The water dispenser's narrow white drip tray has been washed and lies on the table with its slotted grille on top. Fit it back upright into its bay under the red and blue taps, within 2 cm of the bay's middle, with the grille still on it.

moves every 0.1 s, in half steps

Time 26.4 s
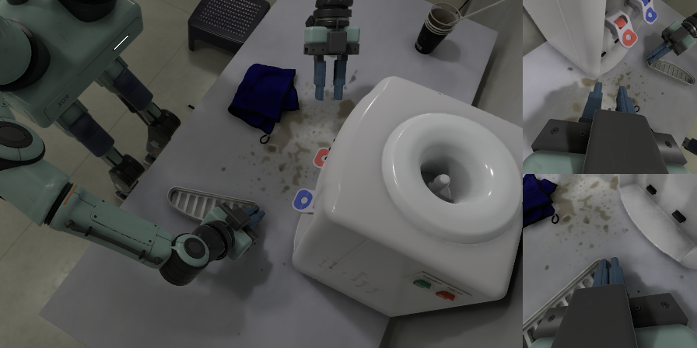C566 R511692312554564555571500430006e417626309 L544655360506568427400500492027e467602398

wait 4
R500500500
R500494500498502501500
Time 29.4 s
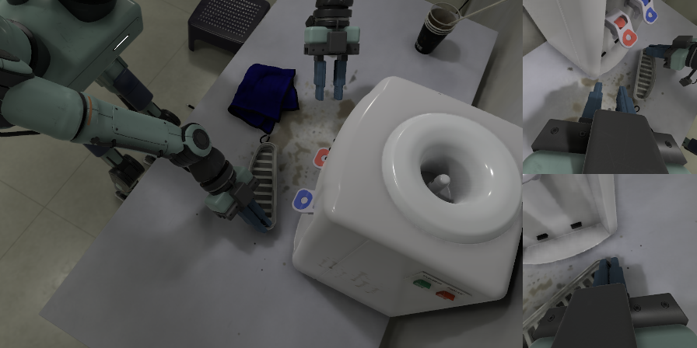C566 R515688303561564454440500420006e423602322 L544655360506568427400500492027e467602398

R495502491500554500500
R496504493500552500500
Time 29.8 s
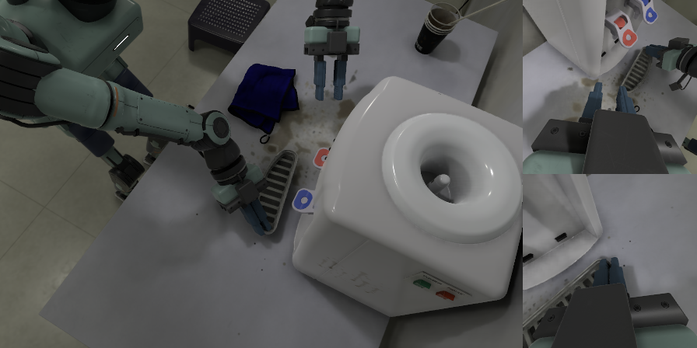C566 R514689302546564439420500440006e429605327 L544655360506568427400500492027e467602398

R495502497500532500500
R497500499500522500500
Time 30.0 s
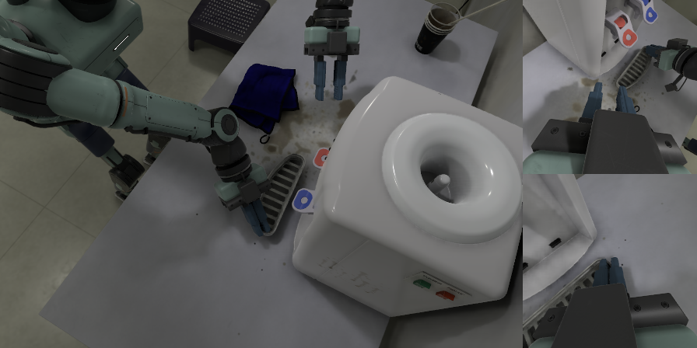C566 R514689301541564435415500447006e431607329 L544655360506568427400500492027e467603398

hold
hold
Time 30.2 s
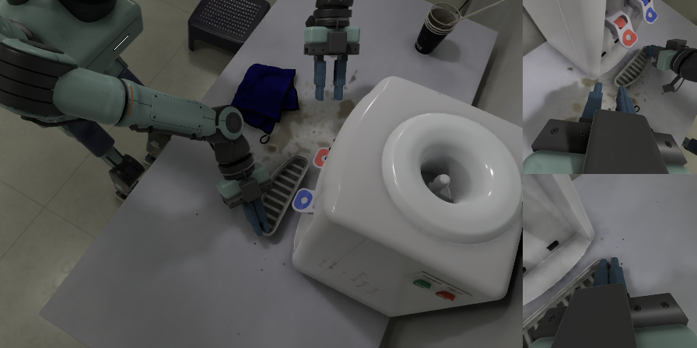C566 R514689301537564433412499452006e432608330 L544655360506568427400500492027e467603398

hold
hold
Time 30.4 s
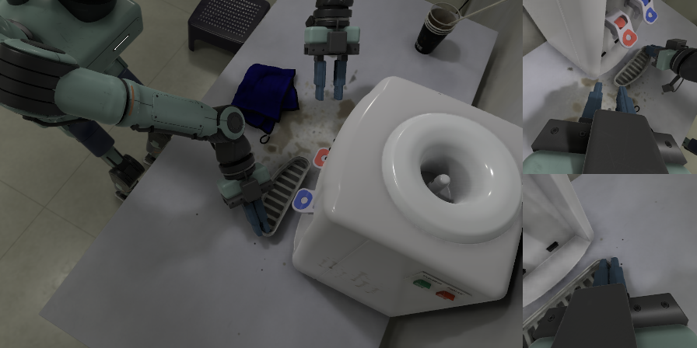C566 R514689301536564432412499453006e433608330 L544655360506568427400500492027e467603398

R509500495502502499500
R520500489
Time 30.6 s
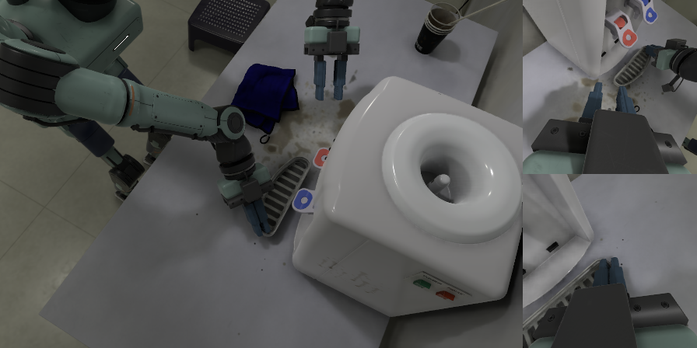C566 R514689301535564432412500453006e433608330 L544655360506568427400500492027e467603398

R538500481502504499500
R553500474499506498500
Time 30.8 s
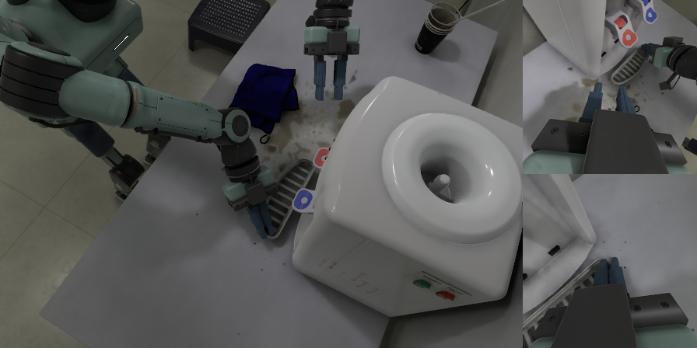C566 R517689300535565432411500454006e434610330 L544655360506568427400500492027e467603398

R560502472499506498500
R560502472499506498500
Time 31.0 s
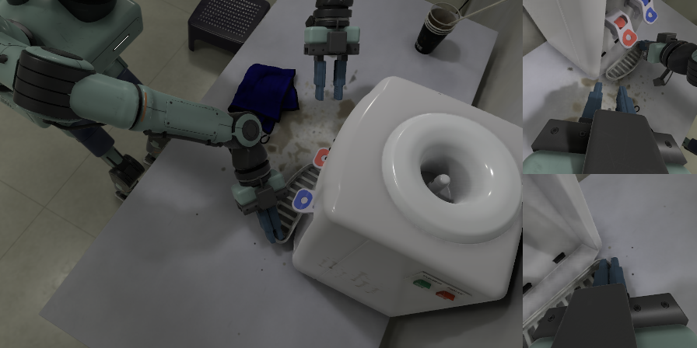C566 R521689297534564431410500456006e436613332 L544655360506568427400500492027e467603398

R553504474500506500500
R546506479
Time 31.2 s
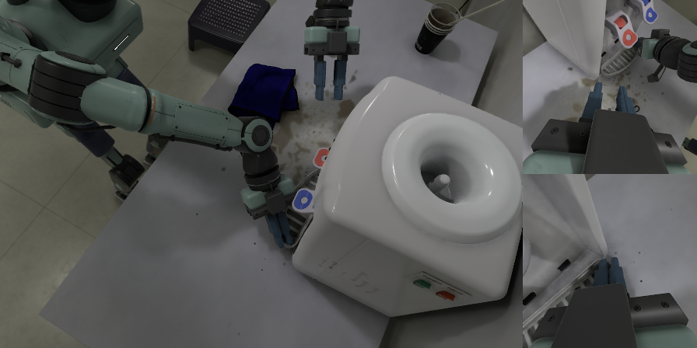C566 R525690295532564431409500458006e439618333 L544655360506568427400500492027e467603398

R533506485500504500500
R520506491
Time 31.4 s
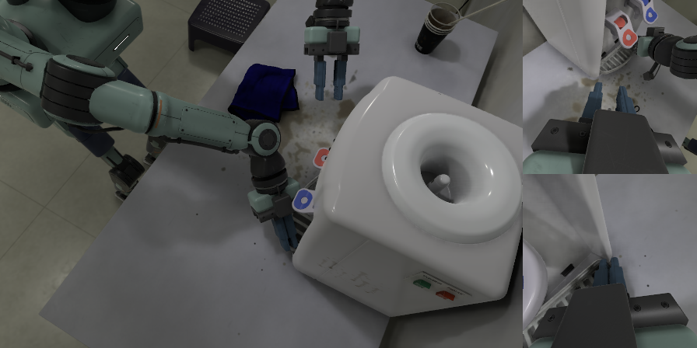C566 R528690294532564430409500458006e441621335 L544655360506568427400500492027e467603398

R511504494
hold
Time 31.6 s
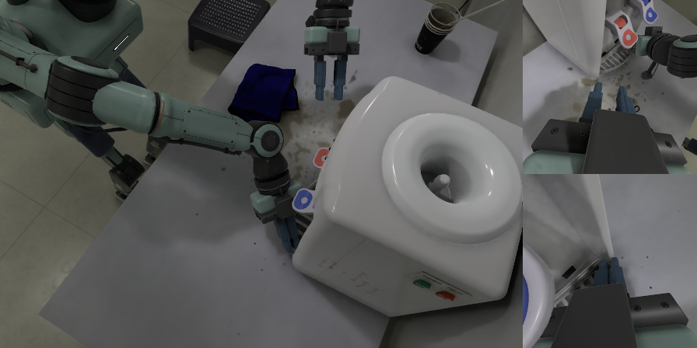C566 R529690294531564430409500459006e442623336 L544655360506568427400500492027e467603398

R502502499
hold
hold
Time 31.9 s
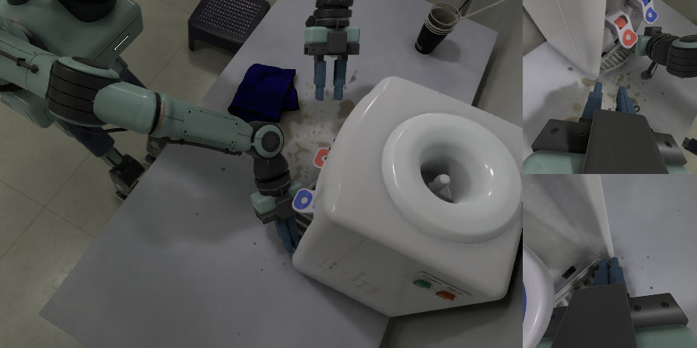C566 R529691294532564430409500459006e442623336 L544655360506568427400500492027e467603398

R500500500500500500516
hold
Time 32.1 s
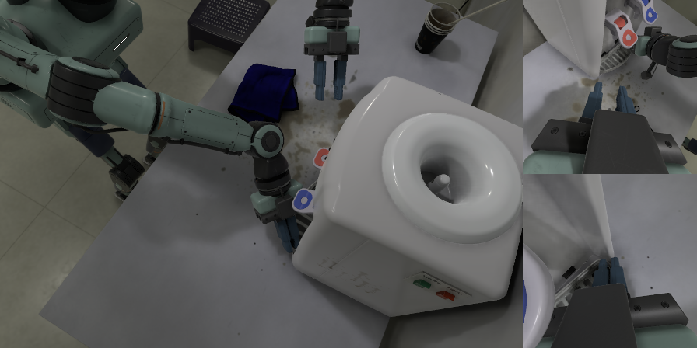C566 R529691294532564430409500459021e442623336 L544655360506568427400500492027e467603398

hold
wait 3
R497498503
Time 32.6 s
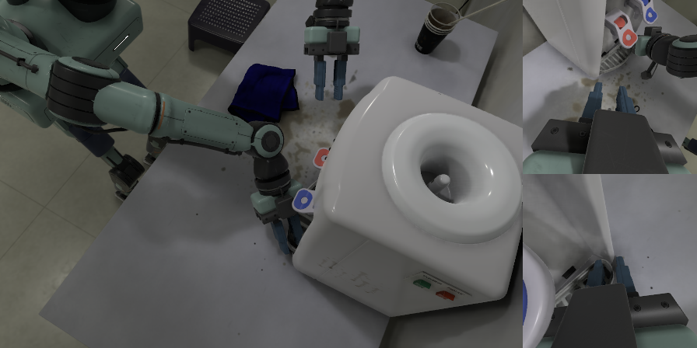C566 R529691294532564430409500459022e442623336 L544655360506568427400500492027e467603398

R495490510
R490478522
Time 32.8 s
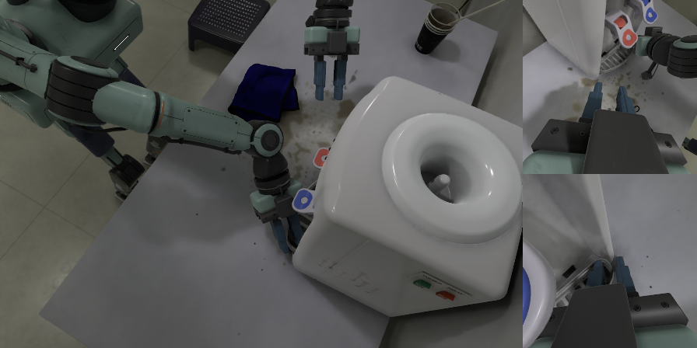C566 R529690294531564430409500459022e442623336 L544655360506568427400500492027e467603398

R485466537
R482460542
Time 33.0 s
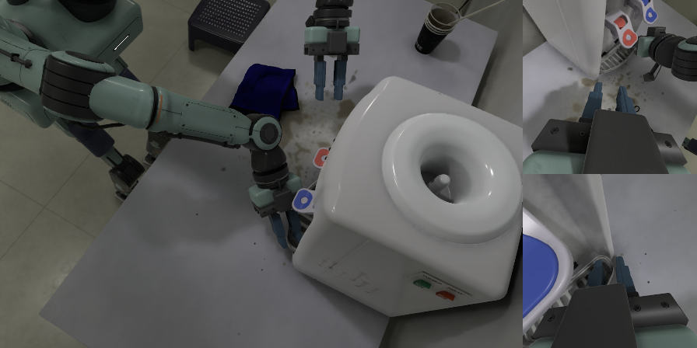C566 R528687297532564430409500459022e441620336 L544655360506568427400500492027e467603398

R482464540
R486472528
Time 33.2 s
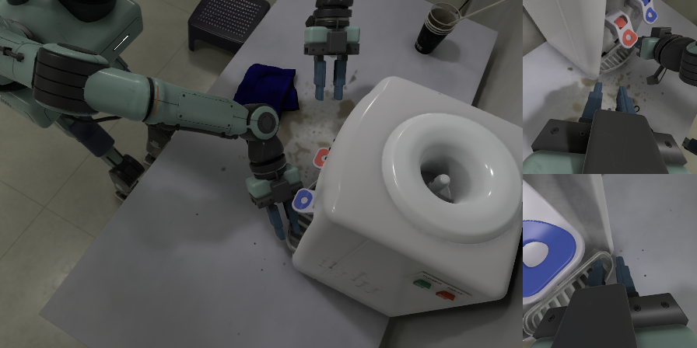C566 R526685300532564430409500459022e440616336 L544655360506568427400500492027e467603398

hold
hold
